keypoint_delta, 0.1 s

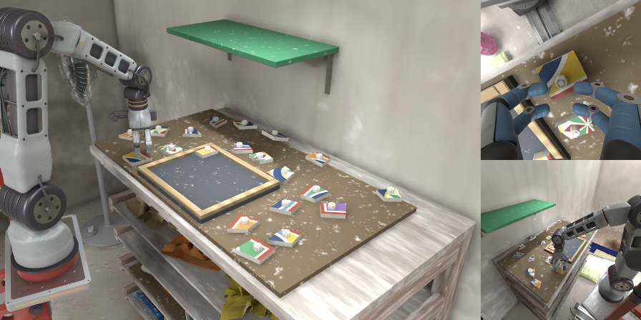R -317 662 1325, 0 100 -1, -26 1 97, 35, tips 18 -25 131, 18 25 131, -18 25 131, -18 -25 131. Base. Camera 712, 0 47 88, 100 0 0

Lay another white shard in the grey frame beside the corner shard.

R501512501497501509502500491t500505500i500495500m500495500r500505500 B500500500
